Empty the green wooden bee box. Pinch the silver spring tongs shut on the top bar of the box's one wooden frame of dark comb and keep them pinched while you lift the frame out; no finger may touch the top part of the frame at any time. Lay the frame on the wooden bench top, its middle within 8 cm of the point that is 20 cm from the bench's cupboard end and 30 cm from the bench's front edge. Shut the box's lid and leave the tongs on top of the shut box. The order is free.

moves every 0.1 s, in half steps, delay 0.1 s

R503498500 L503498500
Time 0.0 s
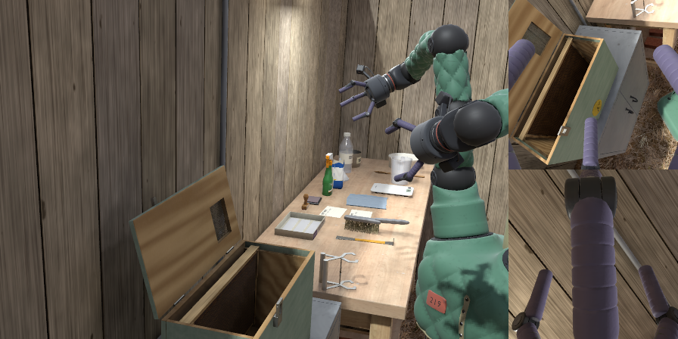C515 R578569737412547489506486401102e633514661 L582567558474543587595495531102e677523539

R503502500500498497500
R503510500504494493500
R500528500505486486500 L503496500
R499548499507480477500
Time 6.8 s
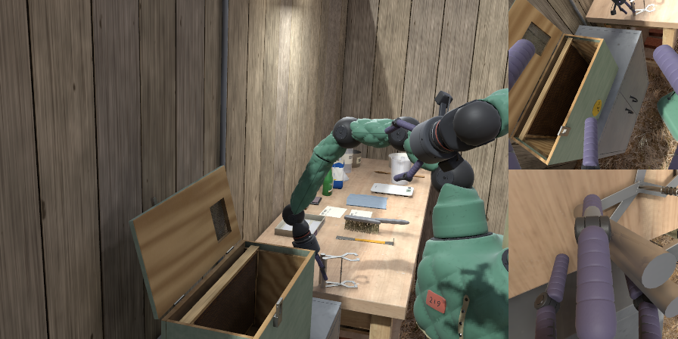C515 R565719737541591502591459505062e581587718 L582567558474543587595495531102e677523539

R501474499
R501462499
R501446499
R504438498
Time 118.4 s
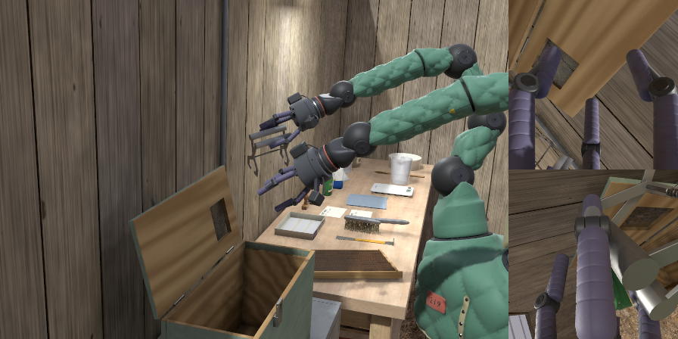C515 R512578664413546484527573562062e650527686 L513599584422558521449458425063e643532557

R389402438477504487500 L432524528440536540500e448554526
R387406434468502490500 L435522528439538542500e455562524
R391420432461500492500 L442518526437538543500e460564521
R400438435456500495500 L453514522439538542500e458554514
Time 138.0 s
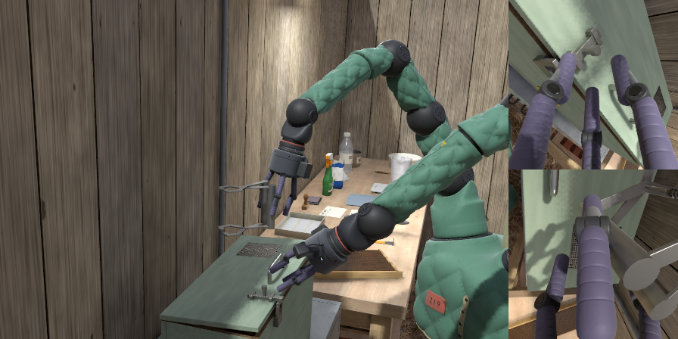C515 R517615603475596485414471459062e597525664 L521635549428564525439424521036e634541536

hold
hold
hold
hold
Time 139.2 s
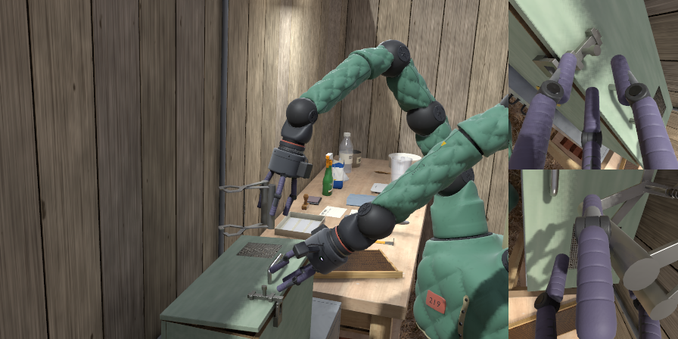C515 R517615603475596485414471459062e597525664 L521635549428564525439424521036e634541536

hold
hold
hold
hold
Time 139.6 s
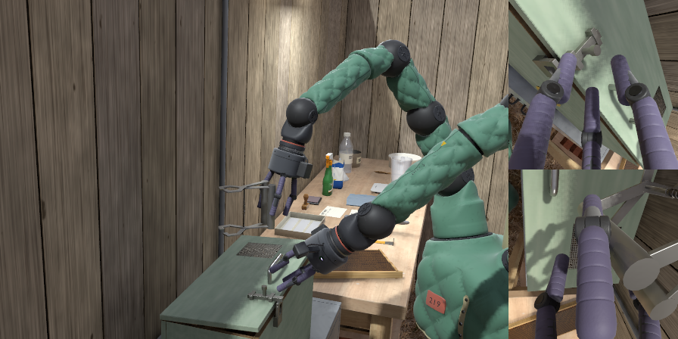C515 R517615603475596485414471459062e597525664 L521635549428564525439424521036e634541536

hold
hold
hold
hold
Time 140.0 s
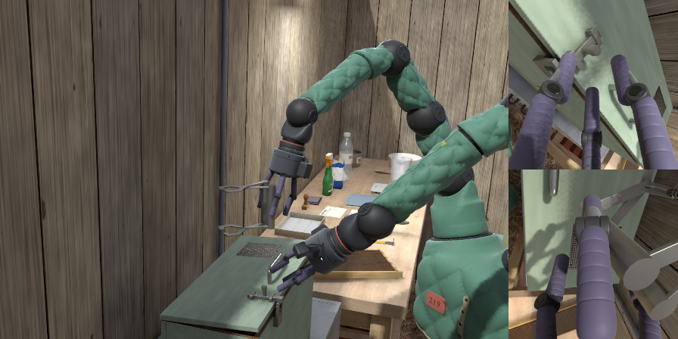C515 R517615603475596485414471459062e597525664 L521635549428564525439424521036e634541536

hold
hold
hold
hold
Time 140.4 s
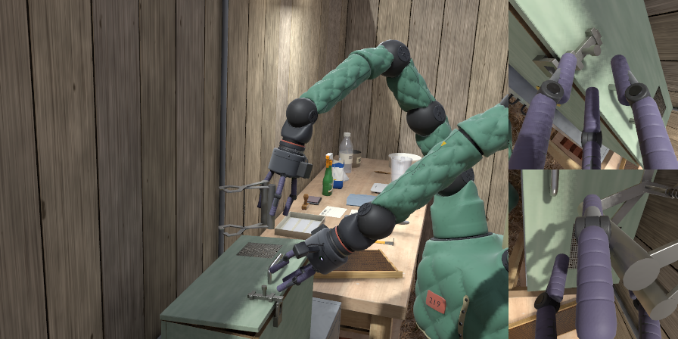C515 R517615603475596485414471459062e597525664 L521635549428564525439424521036e634541536

hold
hold
hold
hold
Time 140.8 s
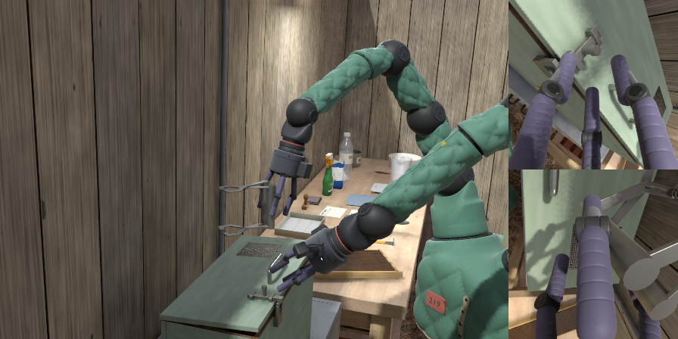C515 R517615603475596485414471459062e597525664 L521635549428564525439424521036e634541536

hold
hold
hold
hold
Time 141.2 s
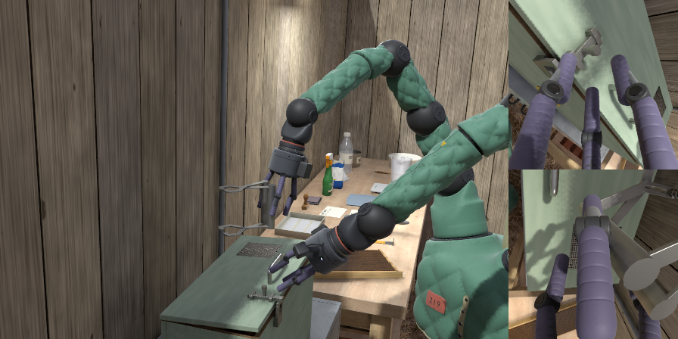C515 R517615603475596485414471459062e597525664 L521635549428564525439424521036e634541536

hold
hold
hold
hold
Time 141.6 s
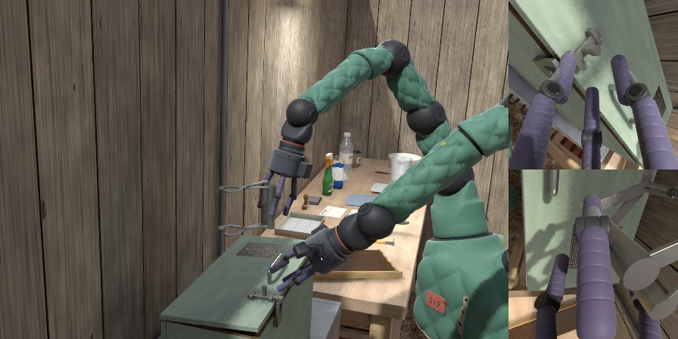C515 R517615603475596485414471459062e597525664 L521635549428564525439424521036e634541536

hold
hold
hold
hold
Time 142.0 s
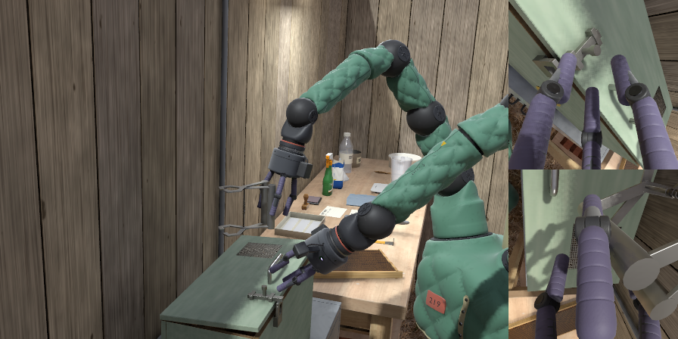C515 R517615603475596485414471459062e597525664 L521635549428564525439424521036e634541536

hold
hold
hold
hold
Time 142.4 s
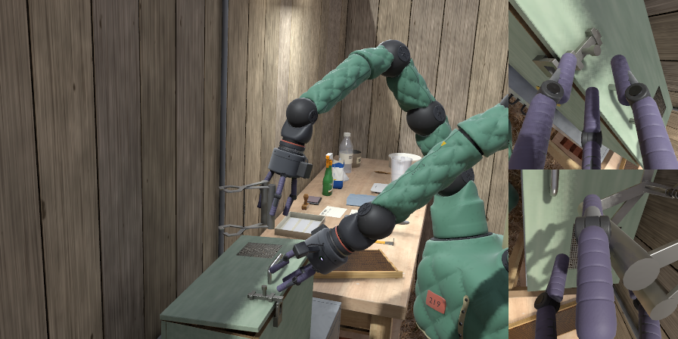C515 R517615603475596485414471459062e597525664 L521635549428564525439424521036e634541536

hold
hold
hold
hold
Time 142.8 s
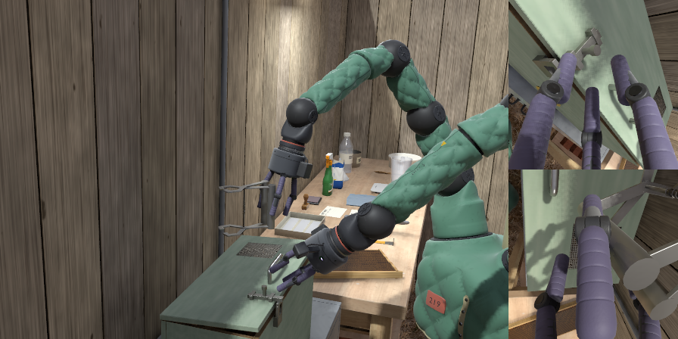C515 R517615603475596485414471459062e597525664 L521635549428564525439424521036e634541536

hold
hold
hold
hold
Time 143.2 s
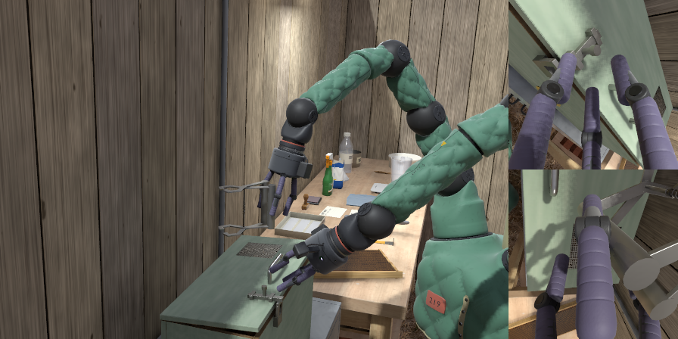C515 R517615603475596485414471459062e597525664 L521635549428564525439424521036e634541536

hold
hold
hold
hold
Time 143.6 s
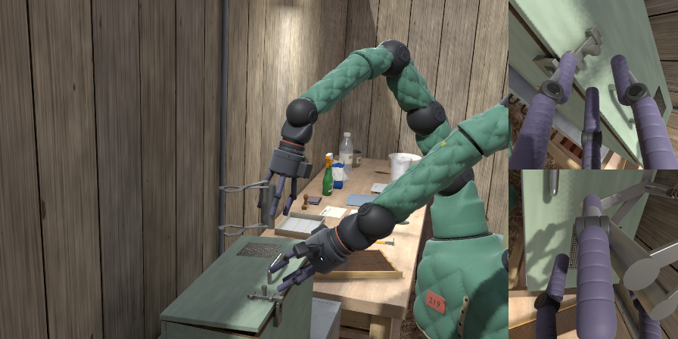C515 R517615603475596485414471459062e597525664 L521635549428564525439424521036e634541536

hold
hold
hold
hold
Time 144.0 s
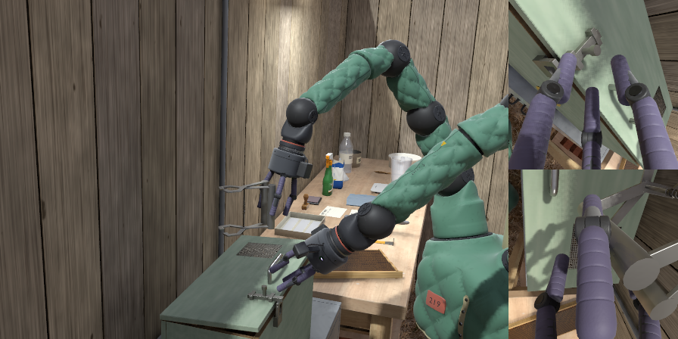C515 R517615603475596485414471459062e597525664 L521635549428564525439424521036e634541536

hold
hold
hold
hold
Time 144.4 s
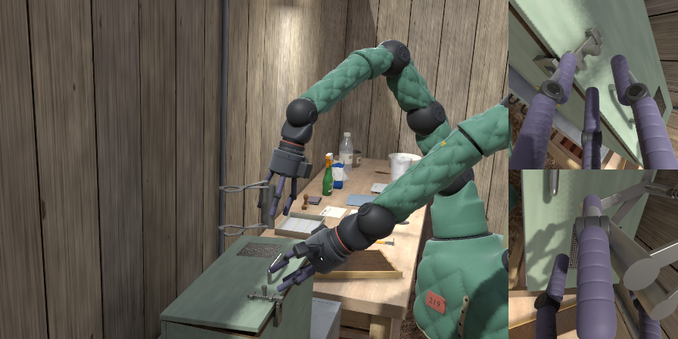C515 R517615603475596485414471459062e597525664 L521635549428564525439424521036e634541536

hold
hold
hold
hold
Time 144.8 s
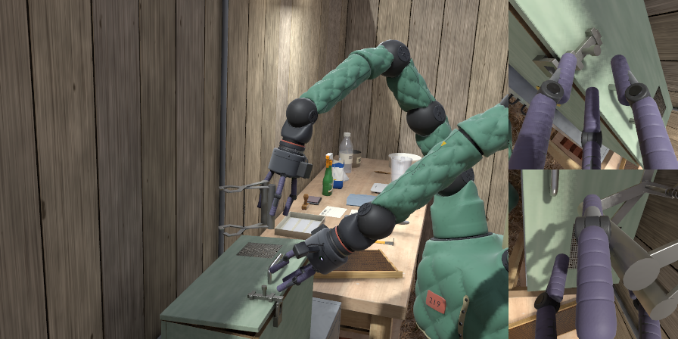C515 R517615603475596485414471459062e597525664 L521635549428564525439424521036e634541536

hold
hold
hold
hold
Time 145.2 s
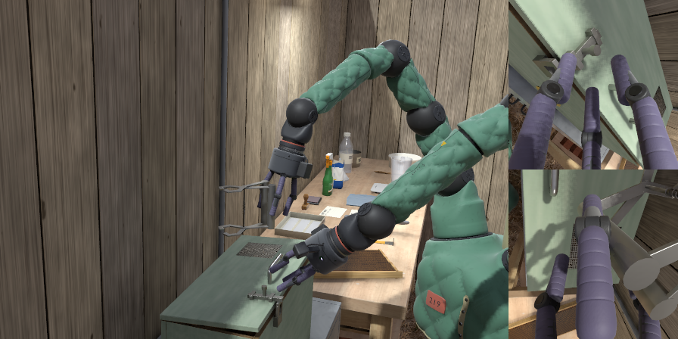C515 R517615603475596485414471459062e597525664 L521635549428564525439424521036e634541536

hold
hold
hold
hold
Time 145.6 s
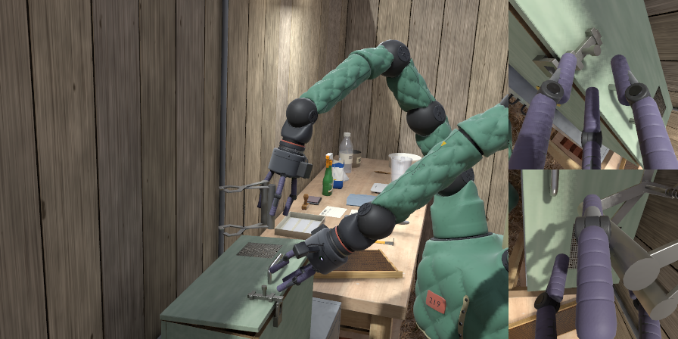C515 R517615603475596485414471459062e597525664 L521635549428564525439424521036e634541536

hold
hold
hold
hold
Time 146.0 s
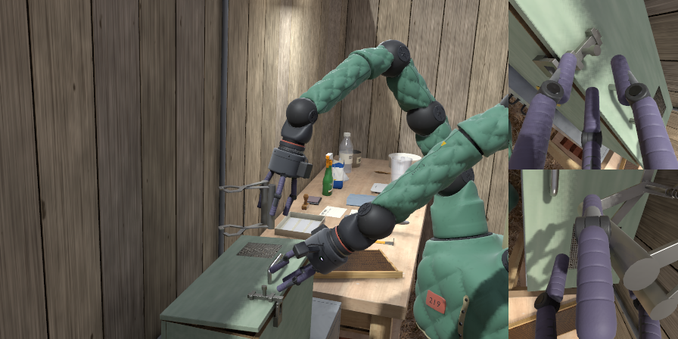C515 R517615603475596485414471459062e597525664 L521635549428564525439424521036e634541536

hold
hold
hold
hold
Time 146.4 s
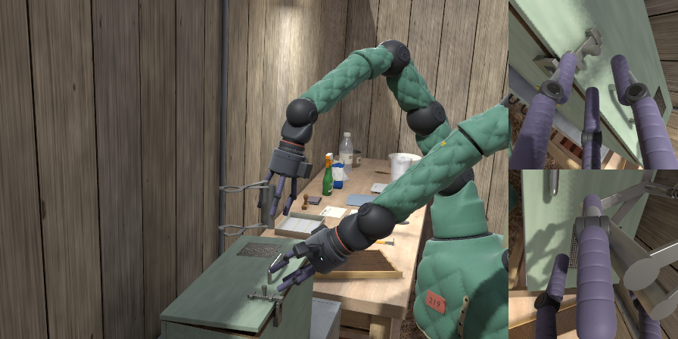C515 R517615603475596485414471459062e597525664 L521635549428564525439424521036e634541536

hold
hold
L499502501500500500495
L493508505
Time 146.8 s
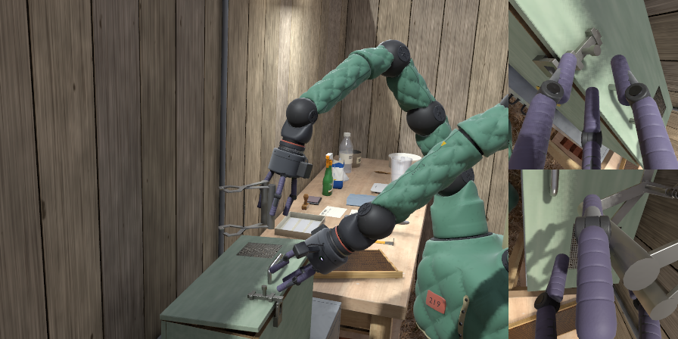C515 R517615603475596485414471459062e597525664 L521635549428564525439424521036e634541536

L482516508
L475524510
L468528512501500501500
L467528510
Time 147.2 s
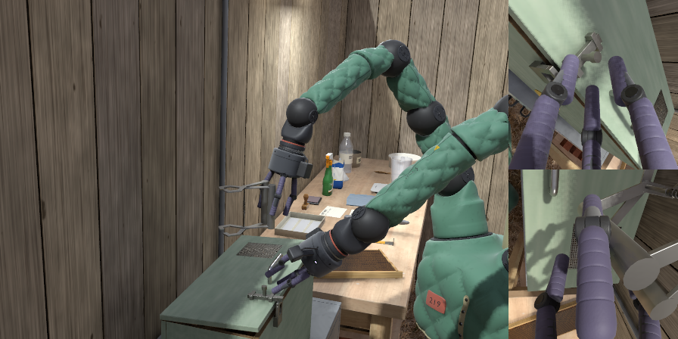C515 R517615603475596485414471459062e597525664 L518638550428565525439424521031e631543537

R503500500 L472522510
R503504500 L481516507500500500481
R503514500 L489510503
R504522501 L495504503499500501469
